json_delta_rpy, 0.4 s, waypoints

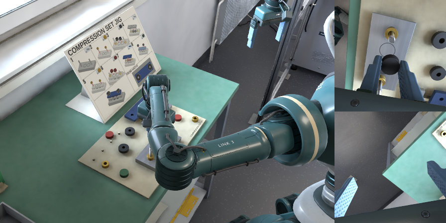R 416 17 326, 0 0 -100, 0 100 0, 110. L 343 452 103, -1 1 -100, 83 56 0, 27. Base. Camera -366 798 933, 65 -35 -67, -43 -90 5

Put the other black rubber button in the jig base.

{"right": {"position": {"x": 0.1, "y": 0.1, "z": 0.0}}, "left": {"position": {"x": -3.0, "y": -6.3, "z": -41.7}, "rotation": {"roll": -0.2, "pitch": -0.1, "yaw": 0.0}, "grip": 0.15}, "base": {"forward": -0.1, "left": 0.0, "turn_left": 0.0}}
